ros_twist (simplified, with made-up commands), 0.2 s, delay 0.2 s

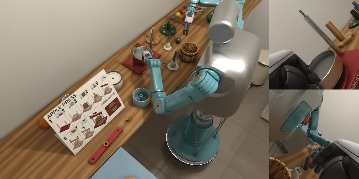R 332 -299 203, -4 34 -94, -11 93 34, 34, tips 15 22 124, 21 71 125, 4 71 125. L 518 -36 69, 31 -26 -91, -69 60 -40, 0, tips 14 -41 124, 21 -51 126, 4 -55 125. Base. Camera 17 974 1221, 31 -52 -80, -87 -49 -2

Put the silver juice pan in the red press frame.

right_twist: {linear: {x: -0.040, y: -0.047, z: -0.122}, angular: {x: 0.12, y: 0.06, z: 0.70}}
right_gripper: {position: 0.034}
right_thumb: {thumb_x: 0.000, thumb_y: 0.000, thumb_z: 0.000}
right_index: {index_x: 0.000, index_y: 0.000, index_z: 0.000}
right_middle: {middle_x: 0.000, middle_y: 0.000, middle_z: 0.000}
left_twist: {linear: {x: 0.000, y: 0.003, z: -0.002}, angular: {x: 0.00, y: 0.00, z: 0.00}}
left_gripper: {position: 0.000}
left_thumb: {thumb_x: 0.000, thumb_y: 0.000, thumb_z: 0.000}
left_index: {index_x: 0.000, index_y: 0.000, index_z: 0.000}
left_middle: {middle_x: 0.000, middle_y: 0.000, middle_z: 0.000}
cmd_vel: {linear: {x: 0.000, y: 0.000}, angular: {z: 0.00}}
